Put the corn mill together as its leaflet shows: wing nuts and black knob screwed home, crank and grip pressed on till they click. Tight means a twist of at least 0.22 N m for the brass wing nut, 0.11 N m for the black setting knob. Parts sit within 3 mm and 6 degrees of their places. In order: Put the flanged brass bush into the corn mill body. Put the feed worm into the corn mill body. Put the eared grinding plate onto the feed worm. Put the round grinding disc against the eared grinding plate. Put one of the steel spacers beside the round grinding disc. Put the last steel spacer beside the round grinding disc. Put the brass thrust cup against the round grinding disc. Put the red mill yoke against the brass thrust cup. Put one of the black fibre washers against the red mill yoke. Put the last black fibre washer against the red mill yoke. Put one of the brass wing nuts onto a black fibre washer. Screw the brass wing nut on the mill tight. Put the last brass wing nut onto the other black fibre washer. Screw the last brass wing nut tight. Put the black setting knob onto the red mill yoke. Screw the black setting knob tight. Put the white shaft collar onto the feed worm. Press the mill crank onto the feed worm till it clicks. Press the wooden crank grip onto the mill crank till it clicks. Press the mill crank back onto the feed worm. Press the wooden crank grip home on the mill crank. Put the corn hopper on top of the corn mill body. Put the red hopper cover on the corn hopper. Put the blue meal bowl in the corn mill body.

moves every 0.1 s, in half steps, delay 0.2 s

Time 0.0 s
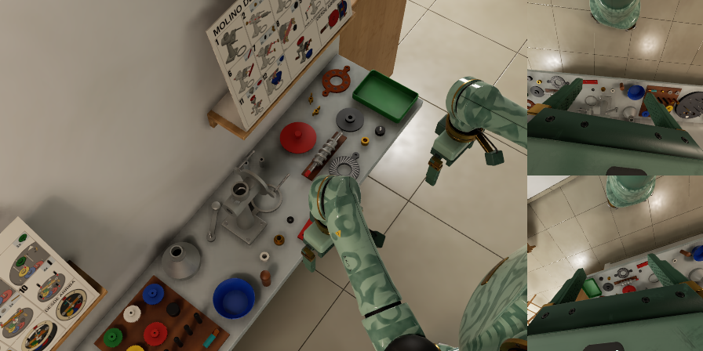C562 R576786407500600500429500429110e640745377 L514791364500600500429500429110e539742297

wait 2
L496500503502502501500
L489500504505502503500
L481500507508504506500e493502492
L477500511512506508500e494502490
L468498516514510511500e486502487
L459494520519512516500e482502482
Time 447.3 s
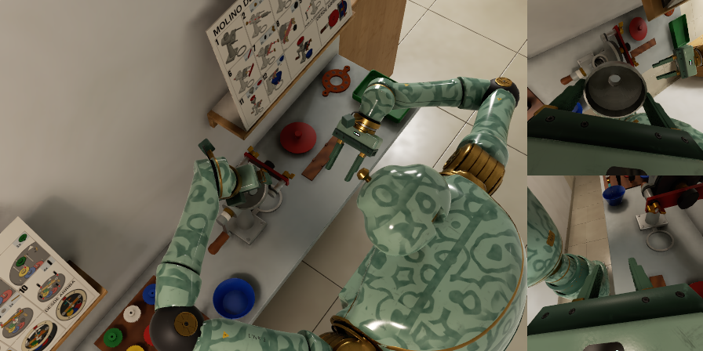C562 R523848435452562437421501561047e622819470 L469807408519592534595474519099e449753318

L484494532468488516500
L487498532469488514500
L489512523477490511500
L492524516485494508500
L495530506491496505500
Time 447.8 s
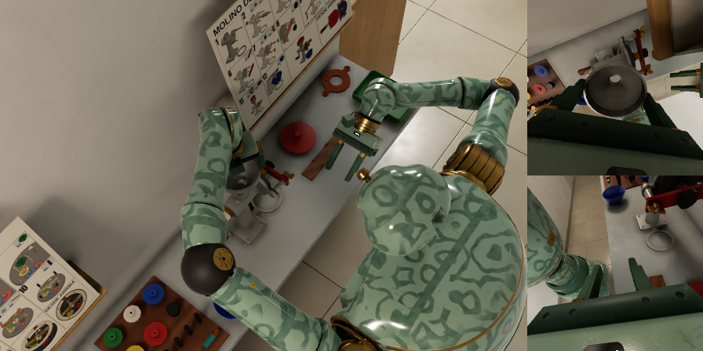C562 R523848435452562437421501561047e622819471 L464806418503600503593496536099e464746345

L499526502
L501516498
L501508498
hold
hold
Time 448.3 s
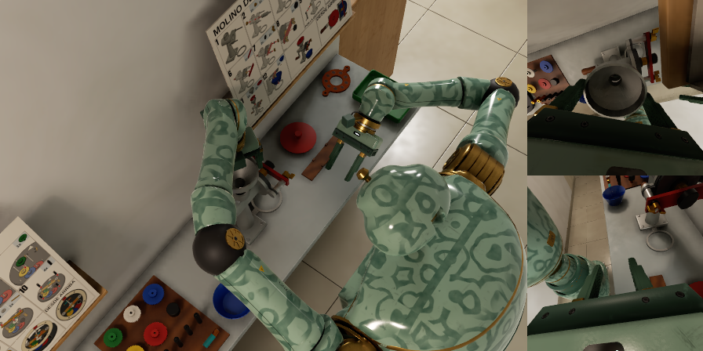C562 R523848435452562437421501561047e622819471 L463812419501600497592501539099e464749349

hold
L499500497503500499500
L498502499504500500500
L498506499504500502500
L501510498
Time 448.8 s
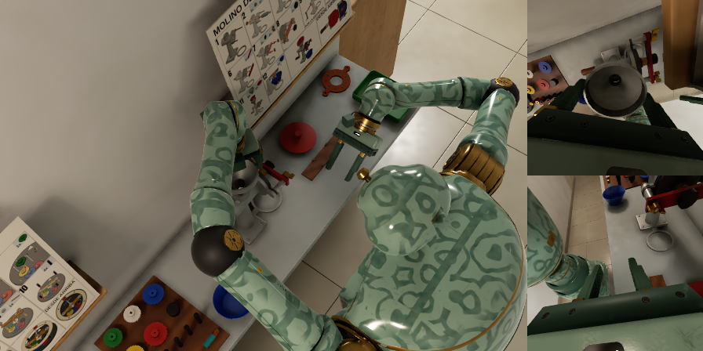C562 R523848435452562437421501561047e622819471 L463813419501600498592500539099e464749348

L501510498
L500508500
hold
L501500498
hold
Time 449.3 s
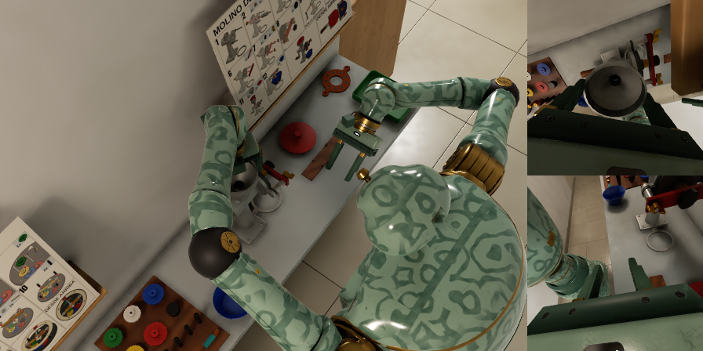C562 R523848435452562437421501561047e622819471 L463816419500600499592500539099e462750348

hold
L501504498
L501512498
L500512500
L500508500
L503506499
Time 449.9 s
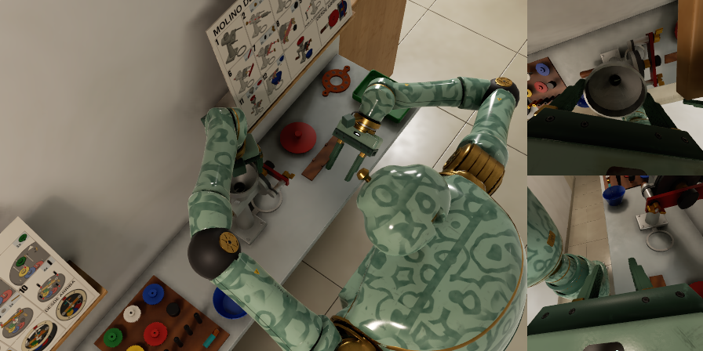C562 R523848435452562437421501561047e622819471 L463818419500600499592500539099e462751348

L501504498
L501502498
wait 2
L501500498
L501498498500500500511
hold
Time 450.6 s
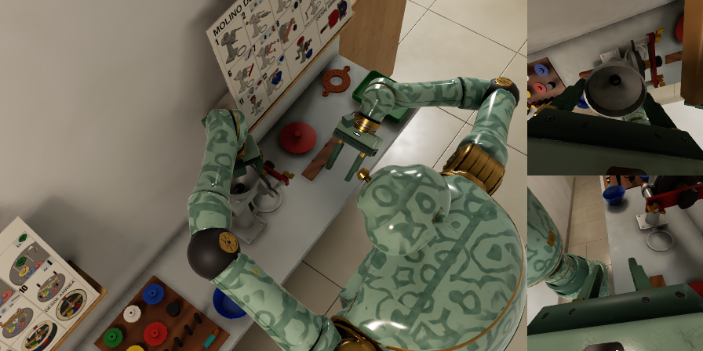C562 R523848435452562437421501561047e622819471 L463818419500600499592500539099e462751348

hold
hold
L500496500
L500486500
L500474500
L503468499
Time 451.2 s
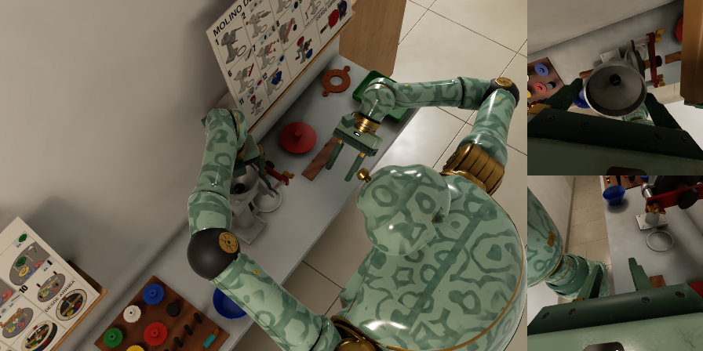C562 R523848435452562437421501561047e622819471 L463817419500600499592500539110e462751348

L503468499
L500480500
hold
hold
hold
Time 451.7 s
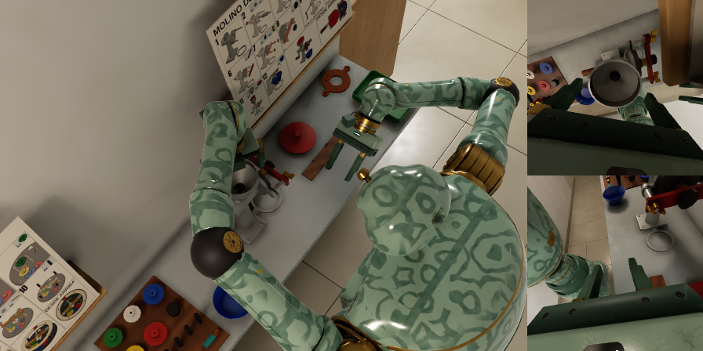C562 R523848435452562437421501561047e622819471 L463811419500600499592500539110e463748347

L501498498
R497500505 L503498493503502499500
R495504515504502497500 L505498485505506498500
R487510536505506494500 L512496470509512495500
R478516560510508489500 L521492452514518494500
R473522576513510486500 L526488437518522491500
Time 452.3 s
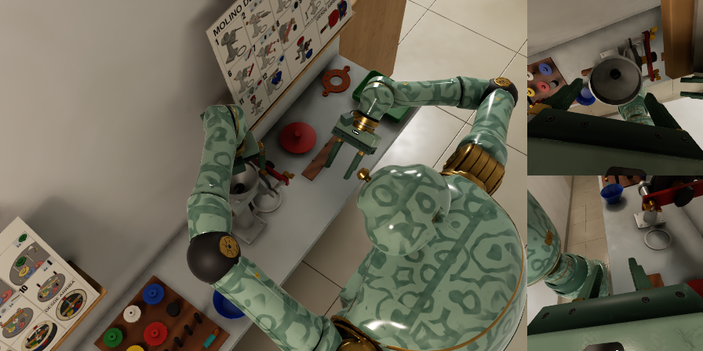C562 R521849439453564439422501563047e620820471 L464811416502600503594497534110e461748342

R467524586514514485500 L528488427520524490500
R466526590514514485495 L529488425521526488500e465504397
R466526594516514485500 L532488424521528488500
R466526594516516485496 L531488426519528489500
R467526595516516485500 L528492427520528490500
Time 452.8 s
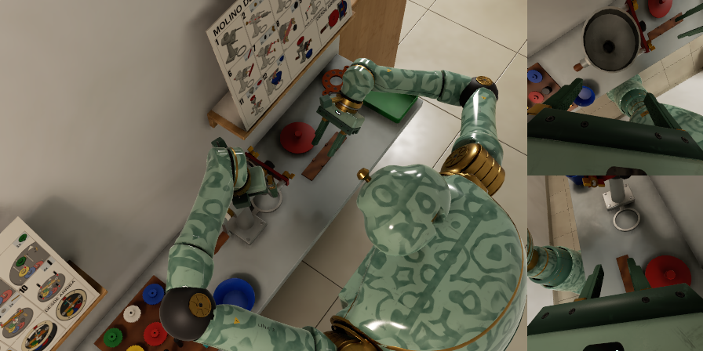C562 R512856462456577453429503571042e608822475 L472808398513597521598485510110e451748316

R467528591516514485497 L523504433522528491500
R467528582515514487500 L513522442522526491500
R472528558513510491500 L502538454523524493500
R479528525 L493554463527522495500
R488522503503502499500 L489564468528522498500
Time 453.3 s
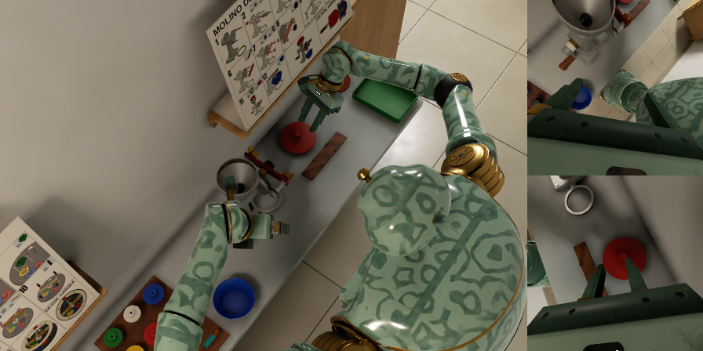C562 R504863483461586467438502579036e595821477 L477811383525591534597479485110e447757296

R495514497 L486568469528522498500
L485568471528522498500
L485568471529520499500
L485568471529520500500
L486568469529522500500
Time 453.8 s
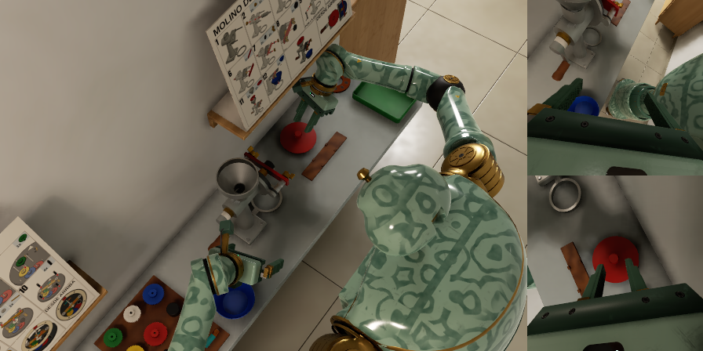C562 R502867484461587469439501579036e591823476 L473829374535579550590485460110e446777277

L487564472527520500500
L488556474523516498500
L490544480518514500500
L493528488511510501500
L498514495506504501500
